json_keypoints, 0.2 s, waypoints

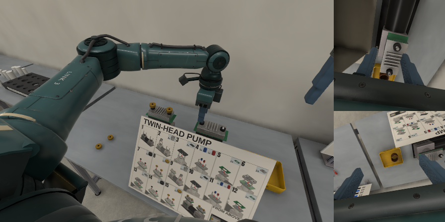R 394 -136 477, 0 0 -100, 0 100 0, 110. L 522 115 255, 0 0 -100, 100 6 0, 47. Base. Head 29 40. Camera 104 41 610, 67 37 -64, 48 -88 0
{"right": {"points": [393.7, -136.2, 597.0, 393.7, -201.3, 477.0, 393.7, -71.3, 476.9]}, "left": {"points": [521.6, 115.0, 375.3, 555.1, 117.1, 255.4, 488.6, 113.3, 255.3]}, "base": [0.0, 0.0, 0.000], "head": [0.498, 0.700]}

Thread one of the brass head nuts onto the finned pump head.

{"right": {"points": [393.6, -136.3, 596.9, 393.6, -201.4, 477.0, 393.6, -71.4, 476.9]}, "left": {"points": [506.2, 170.4, 375.5, 539.0, 172.7, 255.3, 472.5, 168.9, 255.6]}, "base": [0.0, -0.2, 0.000]}
